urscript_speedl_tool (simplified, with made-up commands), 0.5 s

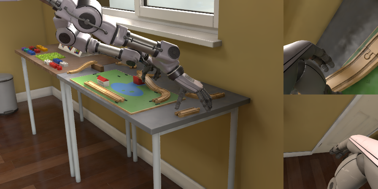R 173 509 1291, 0 100 0, 98 0 -20, 96, tips 15 -12 123, 26 105 124, 5 106 125, -16 106 122, -40 102 103. L 19 536 1775, -20 93 30, -84 0 -55, 52, tips 15 -13 124, 24 -80 125, 5 -81 125, -11 -40 65, -27 -39 58. Base. Camera 1332, -1 33 94, 100 4 0

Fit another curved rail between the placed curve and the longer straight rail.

right: speedl(in_tool([0.000, 0.000, 0.000, 0.00, 0.00, 0.00]), a=5)
right: rq_move(0)
right: set_thumb([0.000, 0.000, 0.000])
right: set_index([0.000, 0.000, 0.000])
right: set_middle([0.000, 0.000, 0.000])
right: set_ring([0.000, 0.000, 0.000])
right: set_little([0.000, 0.000, 0.000])
left: speedl(in_tool([-0.041, 0.000, -0.108, 0.00, 0.00, 0.00]), a=5)
left: rq_move(104)
left: set_thumb([0.000, 0.000, 0.000])
left: set_index([0.000, 0.000, 0.000])
left: set_middle([0.000, 0.000, 0.000])
left: set_ring([0.000, 0.001, 0.002])
left: set_little([0.000, 0.001, 0.002])
set_base([0.000, 0.000, 0.000])
